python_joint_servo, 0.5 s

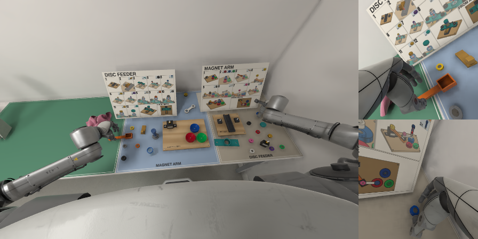R joints 20 72 -56 90 25 -51 97, 566 -610 15, -1 0 -100, 70 -71 0, 21, tips 16 25 122, 17 77 123, 7 47 80, -11 43 72. L joints 3 65 -46 127 7 -61 73, 467 345 48, 0 0 -100, -100 -7 0, 39, tips 14 -24 134, 25 -78 135, 6 -79 135, -11 -44 71. Torso joints 808. Base. Head -5 57. Camera 123 -7 693, 54 -5 -84, -9 -100 0
right.servo_j([0.352, 1.259, -0.971, 1.570, 0.432, -0.891, 1.688])
right.gripper.move(0.021)
right.move_thumb(0.016, 0.025, 0.122)
right.move_index(0.017, 0.077, 0.123)
right.move_middle(0.007, 0.047, 0.080)
right.move_ring(-0.011, 0.043, 0.072)
left.servo_j([0.055, 1.134, -0.796, 2.213, 0.129, -1.057, 1.267])
left.gripper.move(0.039)
left.move_thumb(0.014, -0.024, 0.134)
left.move_index(0.025, -0.078, 0.135)
left.move_middle(0.006, -0.079, 0.135)
left.move_ring(-0.011, -0.044, 0.071)
torso.move(0.808)
base.move(0.000, 0.000, 0.000)
head.move(-0.087, 0.994)

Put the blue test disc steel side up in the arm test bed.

right.servo_j([0.346, 1.227, -0.979, 1.530, 0.406, -0.870, 1.698])
right.move_thumb(0.015, 0.025, 0.122)
right.move_middle(0.007, 0.047, 0.079)
left.servo_j([0.057, 1.132, -0.798, 2.210, 0.129, -1.057, 1.266])
left.move_thumb(0.014, -0.023, 0.134)
left.move_index(0.025, -0.079, 0.135)
left.move_ring(-0.010, -0.044, 0.072)
